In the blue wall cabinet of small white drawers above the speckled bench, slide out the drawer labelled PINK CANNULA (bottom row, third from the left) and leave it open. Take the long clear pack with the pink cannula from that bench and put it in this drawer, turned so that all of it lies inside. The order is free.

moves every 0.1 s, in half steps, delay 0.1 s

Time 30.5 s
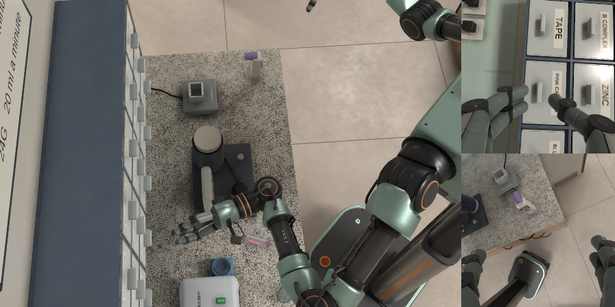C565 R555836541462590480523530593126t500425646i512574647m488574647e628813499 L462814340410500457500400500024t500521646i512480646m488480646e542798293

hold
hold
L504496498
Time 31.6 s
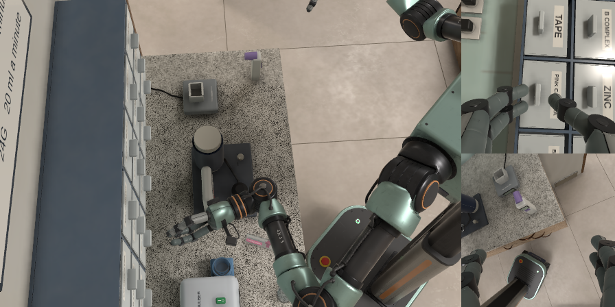C565 R555836541462590480523530593126t500425646i512574647m488574647e628813499 L454813338410499457501400500024t500521646i512480646m488480646e539794293

L458498493
L472496497
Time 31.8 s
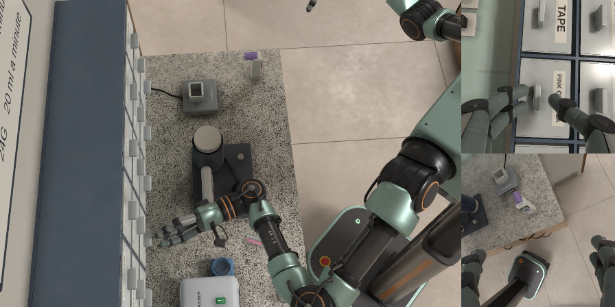C565 R555836541462590480523530593126t500425646i512574647m488574647e628813499 L449813338410500456500400500024t500521646i512480646m488480646e539797295

L488496497
hold
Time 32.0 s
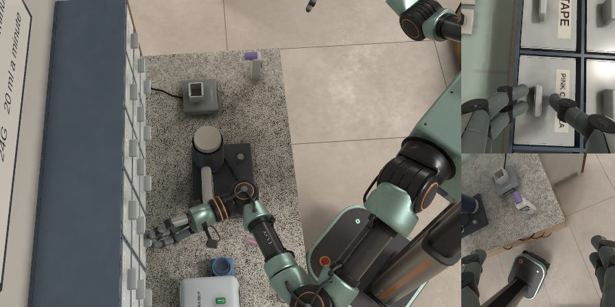C565 R555836541462590480523530593126t500425646i512574647m488574647e628813499 L446813337410500456500400500024t500521646i512480646m488480646e539799295

hold
hold
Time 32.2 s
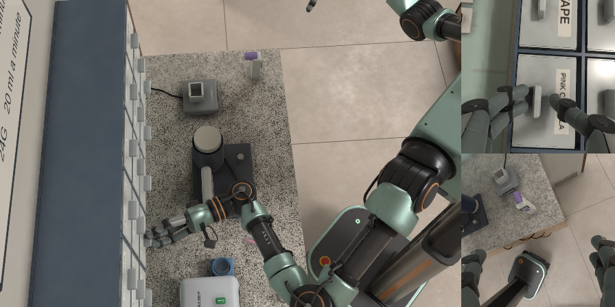C565 R555836541462590480522530593126t500425646i512574647m488574647e628813499 L446813337410500457500400500024t500521646i512480646m488480646e539798295

L503498499t500495499i500504500m500504500
Lt500494499
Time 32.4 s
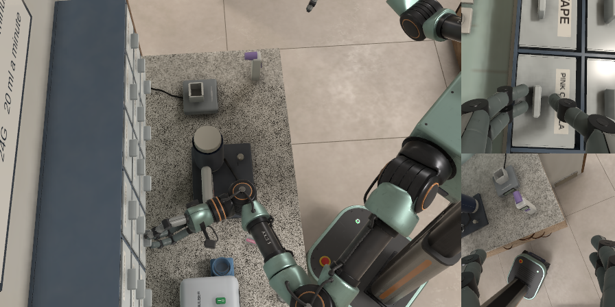C565 R555836541462590480523530593126t500425646i512574647m488574647e628813499 L446813337410500457500400500024t500521646i512480646m488480646e539799295

L503498499i500504500m500504500
Lt500495500i500504500m500504500
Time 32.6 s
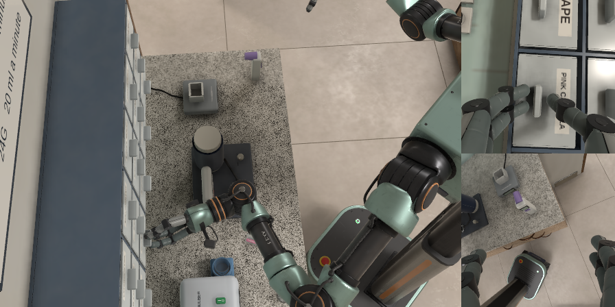C565 R555836541462590480523530593126t500425646i512574647m488574647e628813499 L446813338410500457500400500016t500517645i512483646m488483646e540799295

Lt500496500i500504500m500504500
Lt500496500i500504500m500504500
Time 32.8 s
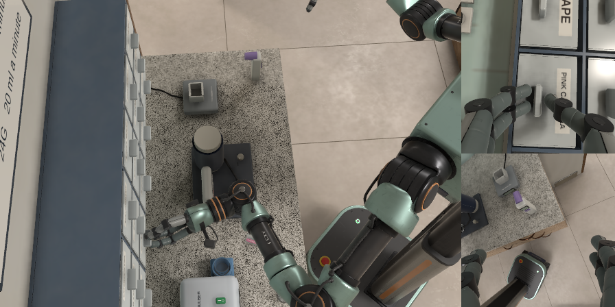C565 R555836541462590480523530593126t500425646i512574647m488574647e628813499 L446813338410500457500400500012t500514645i512486646m488485646e540799296

Lt500496500i500504500m500504500
Lt500496500i500504500m500504500
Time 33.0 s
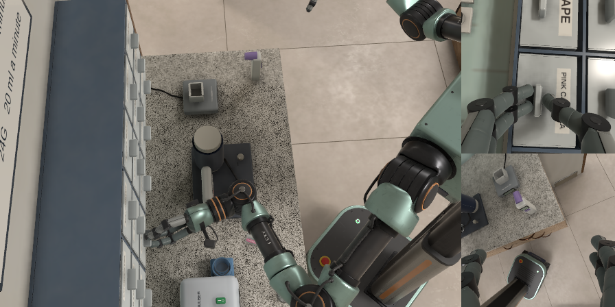C565 R555836541462590480523530593126t500425646i512574647m488574647e628813499 L446813338410500457500400500008t500512646i512488647m488487647e540799296

Lt500499500i500501500m500499500
Lt500494497i500504498m500504498
Lt500489494i500509496m500509496
Lt500485492i500512495m500512495
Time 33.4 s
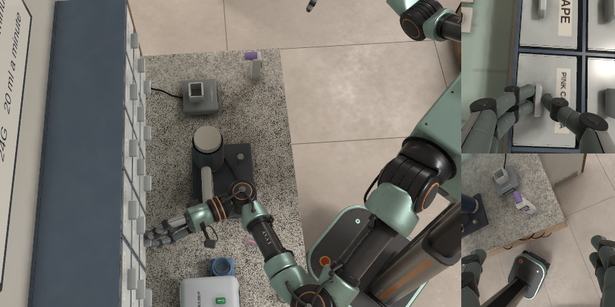C565 R555836541462590480523530593126t500425646i512574647m488574647e628813499 L446813338410500457500400500006t500511645i512488646m488488646e540799296

L505496499t500490496i500508497m500508498
L522496499m500507498
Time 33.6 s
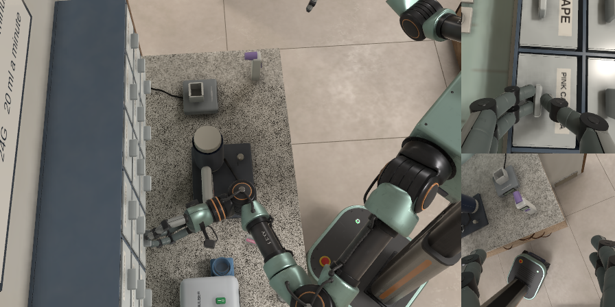C565 R555836541462590480523530593126t500425646i512574647m488574647e628813499 L446813337410500457500400500005t500511645i512489646m488488646e540799296

L541498502
L563498503m500507497
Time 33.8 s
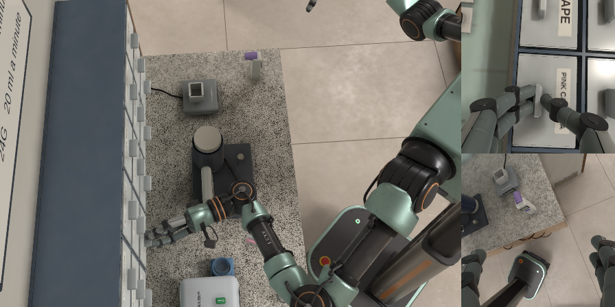C565 R554836541462590480523530593126t500425646i512574647m488574647e628813499 L449813338410500457500400500005t500511645i512489646m488488646e539796294

L580498504
L588496502t500488494i500508496m500508496
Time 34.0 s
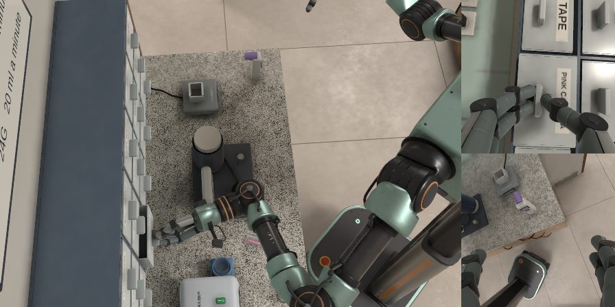C565 R555836541462590480522530593126t500425646i512574647m488574647e628813499 L455813338410500457500400500005t500511645i512489646m488489646e538791293

L588496502t500487493i500509496m500509496
L576498502t500485493i500511496m500510496
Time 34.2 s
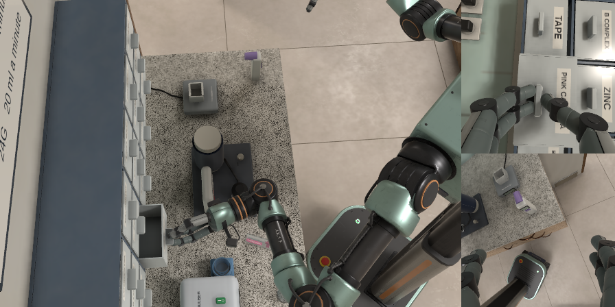C565 R555836541462590480523530593126t500425646i512574647m488574647e628813499 L464813339410499457500400500005t500511645i512489646m488489646e536784292

L566498500t500486493
L550496498
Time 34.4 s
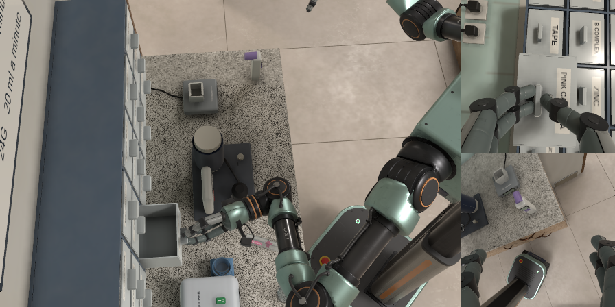C565 R555836541462590480523530593126t500425646i512574647m488574647e628813499 L472813339410499457500400500005t500511645i512489646m488489646e537785291

L537496497
Lt500488494i500509496m500508496
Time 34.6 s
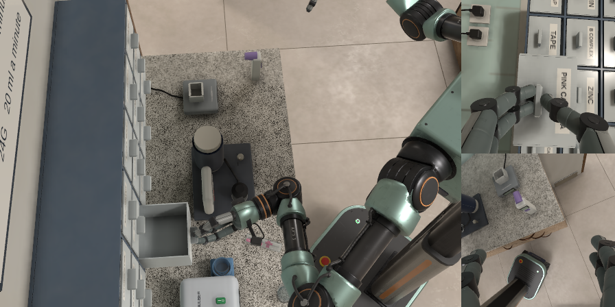C565 R555836541462590480523530593126t500425646i512574647m488574647e628813499 L475813340410500457500400500005t500511645i512489646m488489646e538785291

L509498496t500490495i500508496m500507497
Lt500488494i500509496m500508496
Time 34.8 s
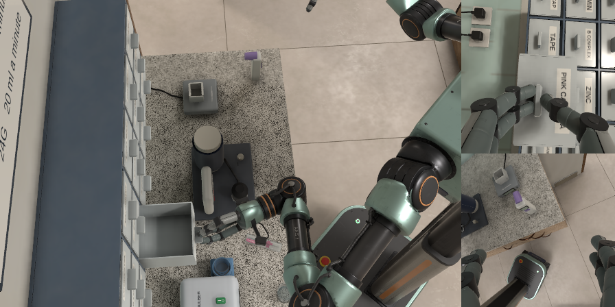C565 R555836541462590480523530593126t500425646i512574647m488574647e628813499 L476813340410500457500400500005t500511645i512489646m488489646e539786291

Lt500486494i500510496m500509497
L505496496t500485493m500510496
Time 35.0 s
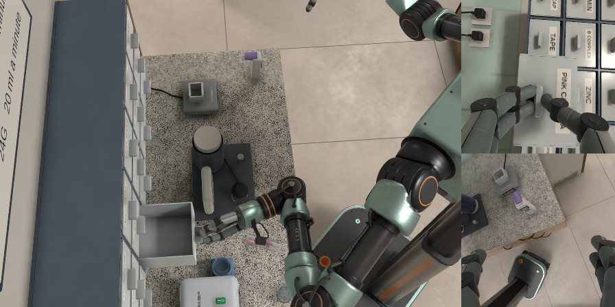C565 R554836541462590480523530593126t500425646i512574647m488574647e628813499 L476813340410500457500400500005t500511645i512489646m488489646e539787290

hold
hold
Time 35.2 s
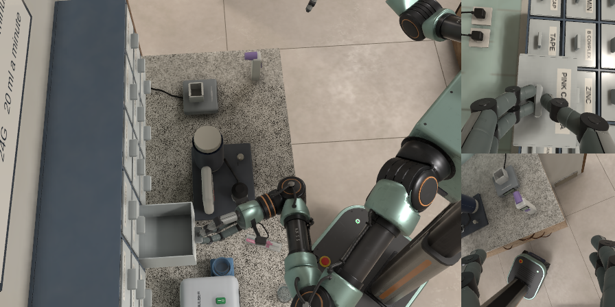C565 R555836541462590480523530593126t500425646i512574647m488574647e628813499 L476813340410500457500400500005t500511645i512489646m488489646e539787291

hold
L504496498
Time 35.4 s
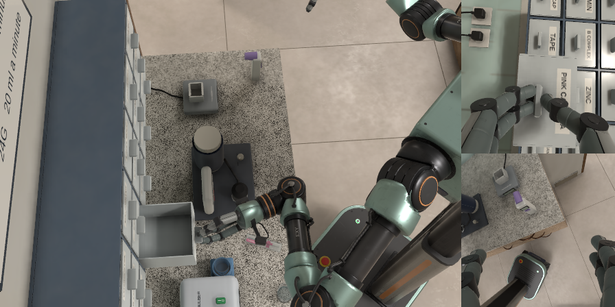C565 R555836541462590480523530593126t500425646i512574647m488574647e628813499 L476813340410500457500400500005t500511645i512489646m488489646e539787290

hold
L505496496
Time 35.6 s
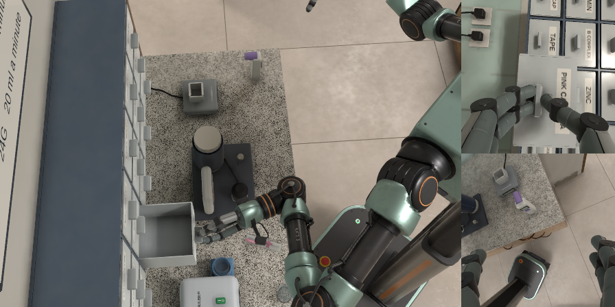C565 R555836541462590480522530593126t500425646i512574647m488574647e628813499 L476813340410500457500400500005t500511645i512489646m488489646e540788290

hold
hold
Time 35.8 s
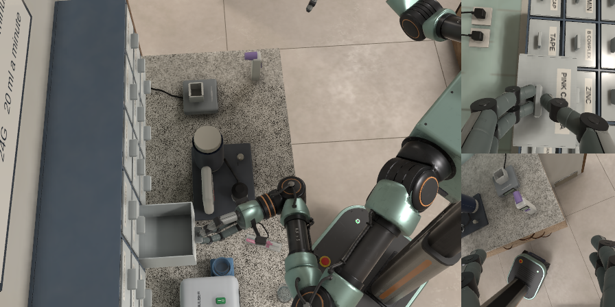C565 R555836541462590480523530593126t500425646i512574647m488574647e628813499 L476813340410500457500400500005t500511645i512489646m488489646e539787290

Lt500493497i500505498m500505498
L508498495t500501500i500499500m500499500
Lt500502500i500498500m500498500
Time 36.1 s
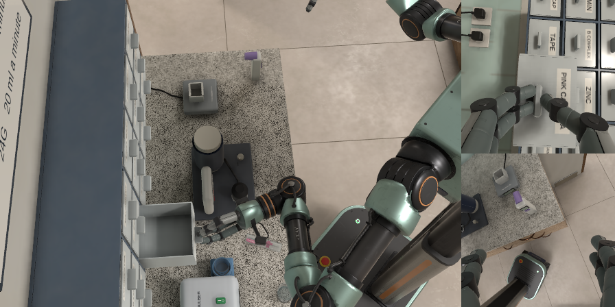C565 R555836541462590480523530593126t500425646i512574647m488574647e628813499 L476813340410500457500400500006t500511645i512489646m488488646e539787290

Lt500503500i500497500m500497500
Lt500503500i500496500m500496500
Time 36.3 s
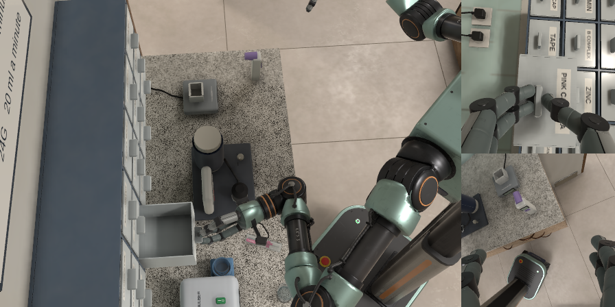C565 R555836541462590480523530593126t500425646i512574647m488574647e628813499 L477813340410500457500400500009t500513645i512488646m488487646e539787290

Lt500509500i500491500m500491500
Lt500513500i500487500m500488500
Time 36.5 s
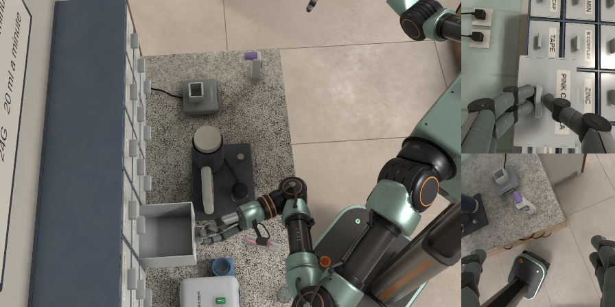C565 R555836541462590480523530593126t500425646i512574647m488574647e628813499 L477813339410500457500400500013t500515645i512485646m488485646e539787290

hold
Lt500507500
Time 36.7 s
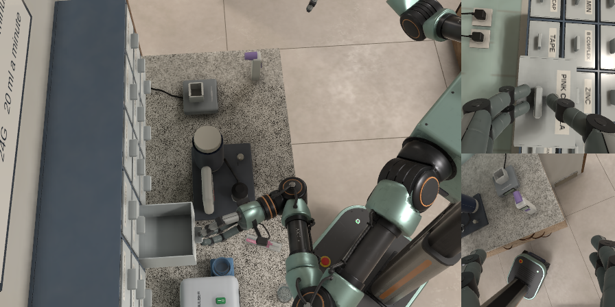C565 R555836541462590480523530593126t500425646i512574647m488574647e628813499 L477813339410500457500400500031t500525645i512476646m488477646e539787290

hold
hold
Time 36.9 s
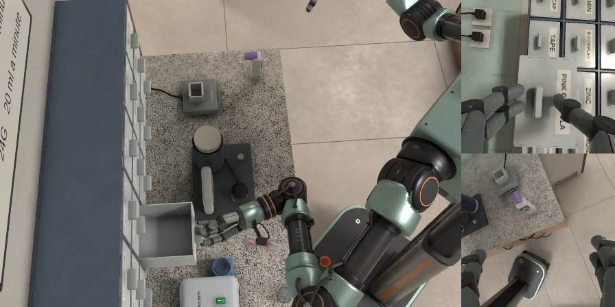C565 R555836541462590480523530593126t500425646i512574647m488574647e628813499 L477813339410500457500400500036t500527645i512474646m488474646e539787290

hold
L523504497503500499500
L554514496505500499500
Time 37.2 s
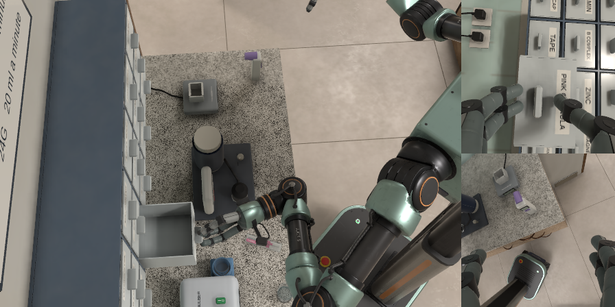C565 R555836541462590480523530593126t500425646i512574647m488574647e628813499 L478814339410500457500400500037t500528645i512473646m488474646e540788290

L568538488512498496500
L562564479523496493500
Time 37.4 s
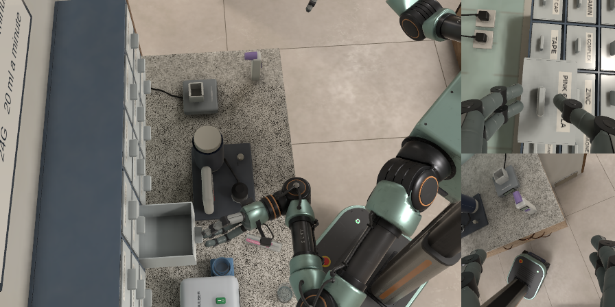C565 R554836541462590480523531593126t500425646i512574647m488574647e628813499 L483816339410502457499400497037t500528645i512473646m488474646e548795288

L548580482531494488500
L535578493535494484500
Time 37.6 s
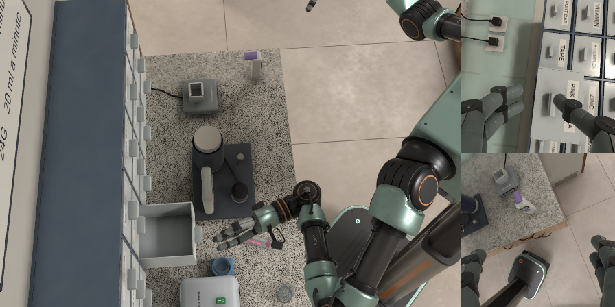C565 R555836541462590480522530593126t500425646i512574647m488574647e628813499 L490826337411511455495401485037t500528645i512473646m488474646e558803287

L525572506536496482500
L521568512535496481500
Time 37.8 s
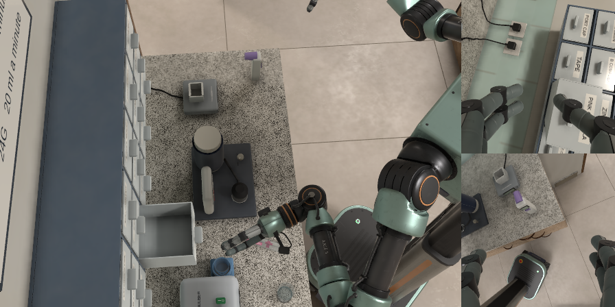C565 R555836541462590480523530593126t500425646i512574647m488574647e628813499 L493834337413522456489405472037t500528645i512473646m488474646e564807287

L518564516535496481500
L518562520535496481500
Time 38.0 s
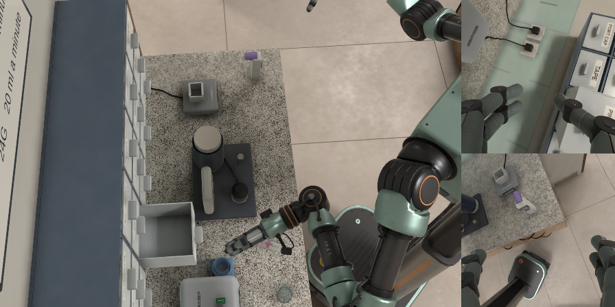C565 R555836541462590480523531593126t500425646i512574647m488574647e627813499 L494841339416533458484409461037t500528645i512473646m488474646e567810288

L520562524536496482500
L519562526536494482500
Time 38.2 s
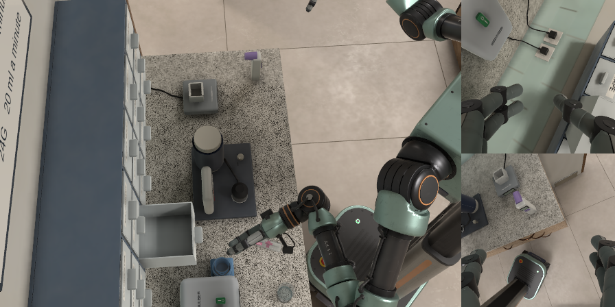C565 R555836541462590480522530593126t500425646i512574647m488574647e627813499 L495846340418541460480414453037t500528645i512473646m488474646e570813289

L520562529535494481500
L518564532535494481500
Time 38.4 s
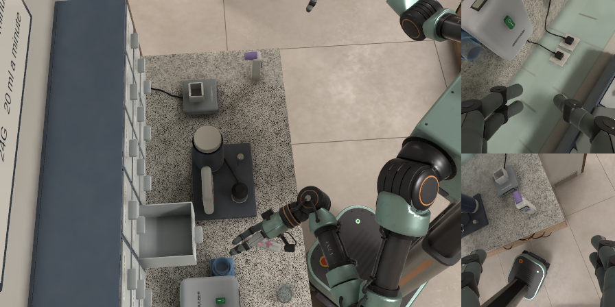C565 R555836541462590480522530593126t500425646i512574647m488574647e627813499 L498855344423553465476424439037t500528645i512473646m488474646e572816291

L518562532535494481500
L518564532536494482500
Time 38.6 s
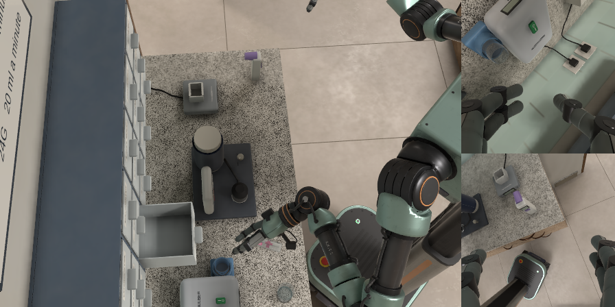C565 R555836541462590480523530593126t500425646i512574647m488574647e627813499 L500862348427562470473434430037t500528645i512473646m488474646e575818293

L521562531536494482500
L524562533536492482500
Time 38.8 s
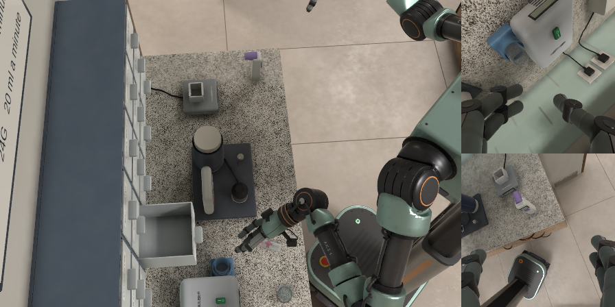C565 R555836541462590480523531593126t500425646i512574647m488574647e627813499 L502869351432569477471445421037t500528645i512473646m488474646e576819293

L527560533536492482500
L530560535535492484500
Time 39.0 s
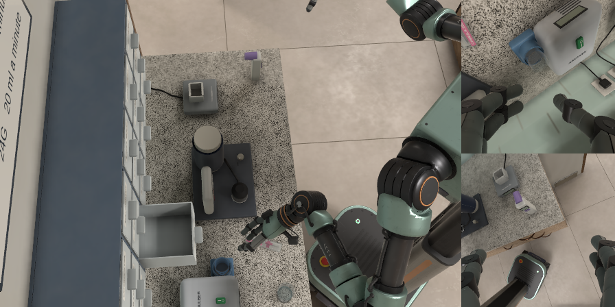C565 R555836541462590480523530593126t500425646i512574647m488574647e627813499 L504874354436574482471455416037t500528645i512473646m488474646e578821294

L541560532535494484500
L556558532537494485500
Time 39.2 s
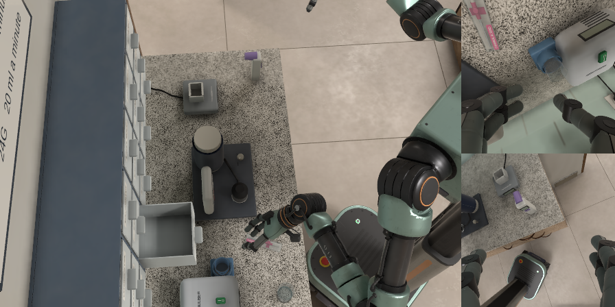C565 R555836541462590480523530593126t500425646i512574647m488574647e627813499 L507880358440580490472467410037t500528645i512473646m488474646e582822295

L572550525535494489500
L586540517532494494500
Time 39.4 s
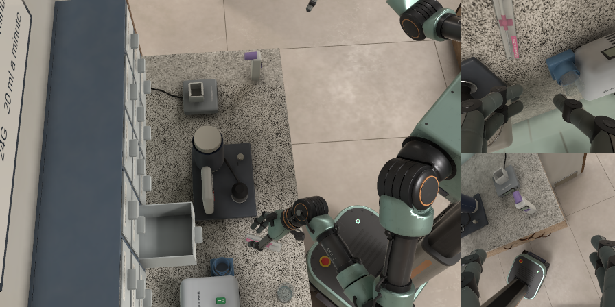C565 R555836541462590480523530593126t500425646i512574647m488574647e627813499 L513886361444583499472480406037t500528645i512473646m488474646e588822295

L586526508525496497500
L573514502517498499500
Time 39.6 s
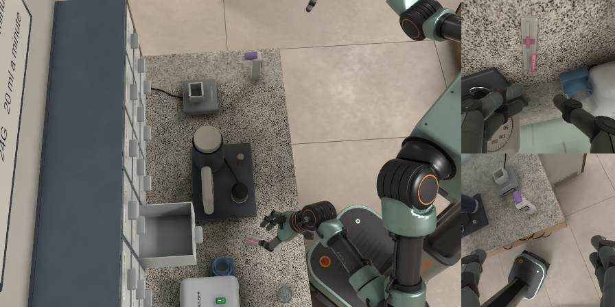C565 R555836541462590480522531593126t500425646i512574647m488574647e627813499 L524891363446584508475493404037t500528645i512473646m488474646e599820295

L547504500510498499500
hold
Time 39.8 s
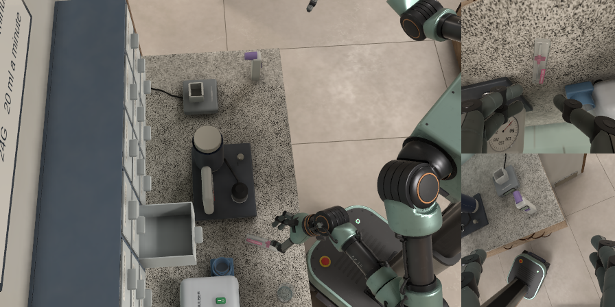C565 R555836541462590480523531593126t500425646i512574647m488574647e627813499 L530892363446584511475496403037t500528645i512473646m488474646e605819296

L503500499
hold
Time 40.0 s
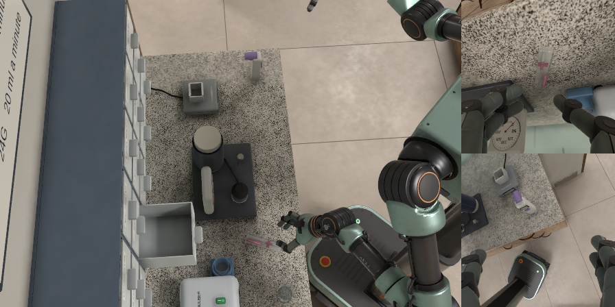C565 R555836541462590480523531592126t500425646i512574647m488574647e627813499 L530892363446584511475497403037t500528645i512473646m488474646e606819296

hold
L490512497501502498500
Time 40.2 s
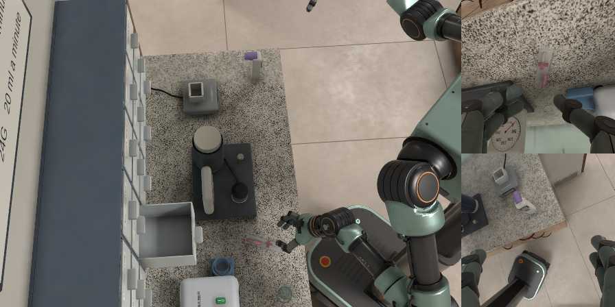C565 R555836541462590480523531593126t500425646i512574647m488574647e627813499 L529892363446584511475497403037t500528645i512473646m488474646e606819296

L474534493501502491500
L459554494502502485500
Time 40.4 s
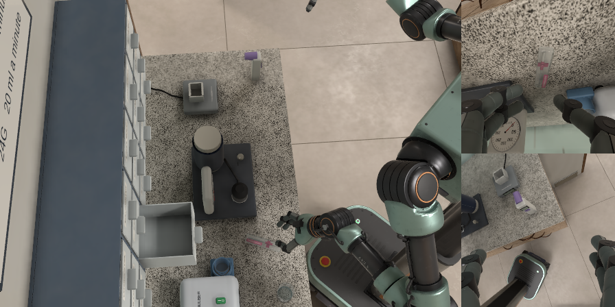C565 R555836541462590480522531593126t500425646i512574647m488574647e627813499 L528894363447584512475497403037t500528645i512473646m488474646e601819295

L457562497503504480500
L460564501504504479500
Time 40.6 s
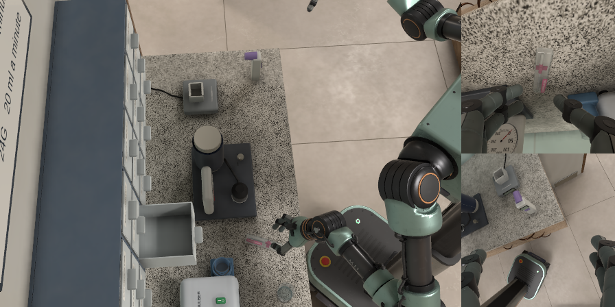C565 R555836541462590480523531593126t500425646i512574647m488574647e627813499 L523902363454588513474500404037t500528645i512473646m488474646e593822295

L467558504504504479500
L477546503504504482500
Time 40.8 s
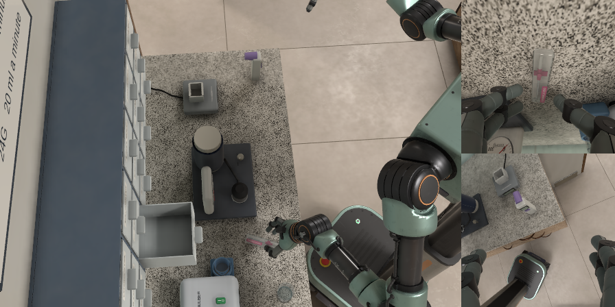C565 R554836541462590480523530593126t500425646i512574647m488574647e627813499 L519908363461591515473504404037t500528645i512473646m488474646e588824297

L486534501503504488500
L493518500502502492500
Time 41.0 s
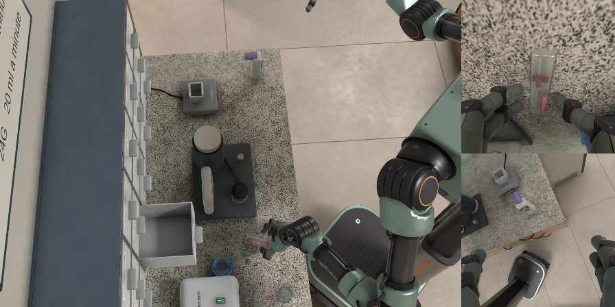C565 R555836541462590480523530593126t500425646i512574647m488574647e627813499 L517912363466593516471506404037t500528645i512473646m488474646e585826299

L498508499
hold
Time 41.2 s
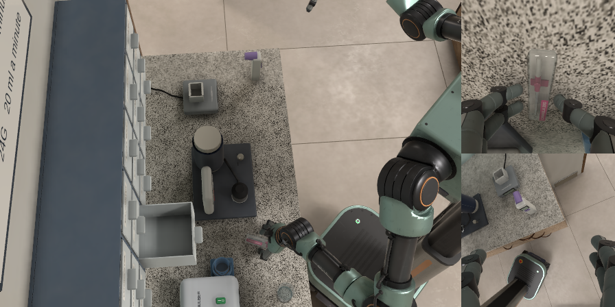C565 R555836541462590480522530593126t500425646i512574647m488574647e628813499 L517913364468593517471507404037t500528645i512473646m488474646e584826299

hold
Lt500496500i500504500m500504500
Lt500492500i500508500m500507500
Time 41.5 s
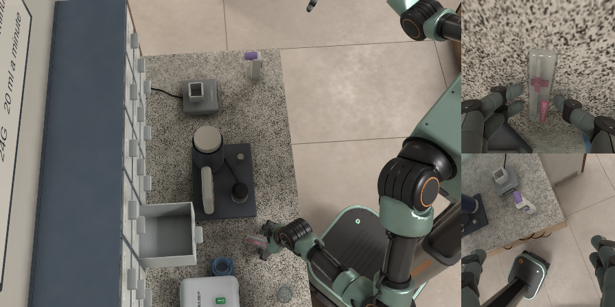C565 R555836541462590480523531593126t500425646i512574647m488574647e628813499 L517913363468593517471507404036t500527645i512474646m488474646e584826299

Lt500491498i500507499m500506499
Lt500480493i500515496m500514496
